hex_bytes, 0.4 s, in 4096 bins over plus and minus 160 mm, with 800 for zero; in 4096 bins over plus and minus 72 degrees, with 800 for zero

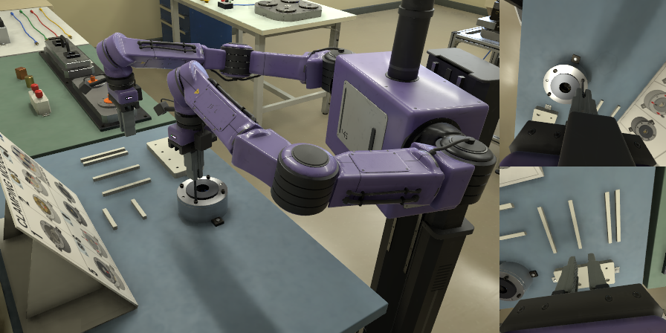R -314 557 1065, 1 100 1, -55 0 84, 22. L -112 544 837, 0 100 0, -72 0 -70, 4. Base. Camera 680, 1 53 85, 100 -2 0

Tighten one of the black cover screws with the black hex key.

800800800800800800C4F8078007AF7EE801766FFF800800800
